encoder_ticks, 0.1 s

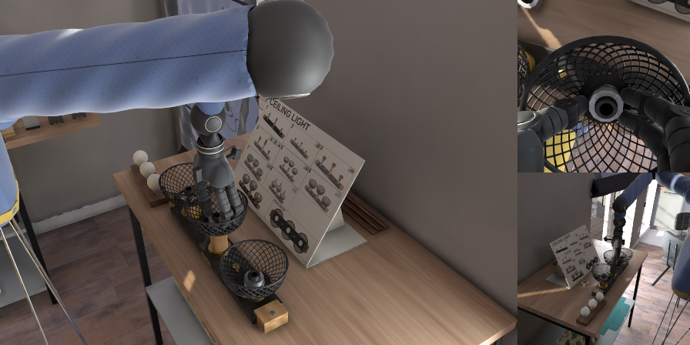R joints 105 43 -123 129 -66 -6 -110, 562 -221 131, 0 0 -100, 21 -98 0, 37, tips 0 -30 177, 15 30 178, -15 29 178. Torso joints 828. Base. Camera 179 -1085 877, 42 72 -55, 86 -51 -2
3239,2540,644,3521,1302,1977,795,37,0,-30,177,15,30,178,-15,29,178,828,0,0,2048

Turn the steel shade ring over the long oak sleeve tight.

3242,2539,640,3522,1306,1977,590,30,0,-25,177,15,30,177,-15,24,178,828,0,0,2048
